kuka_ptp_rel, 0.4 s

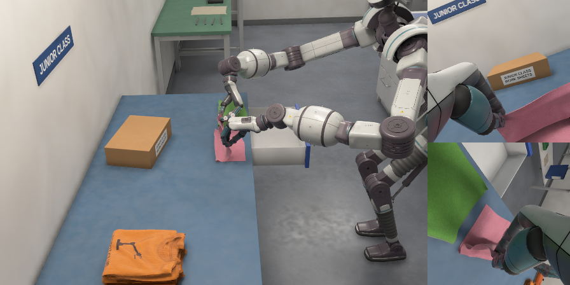R joints 93 18 -58 73 90 -71 -136, 874 104 882, 60 55 -58, -80 44 -41, 0, tips 20 50 154, 25 65 155, 6 60 154. L joints 82 65 -60 105 29 -36 67, 846 345 900, 43 -22 -88, -90 -8 -42, 0, tips 18 -47 154, 26 -62 155, 5 -60 154. Torso joints 394. Base. Camera 835 2038 1892, 4 -86 -51, -100 -2 -4

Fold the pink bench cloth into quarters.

R: PTP_REL {A1 -0.75, A2 0.84, A3 -0.30, A4 2.02, A5 -1.17, A6 1.04, A7 -0.11}
L: PTP_REL {A1 -1.53, A2 0.68, A3 0.03, A4 1.00, A5 -5.20, A6 1.72, A7 4.21}
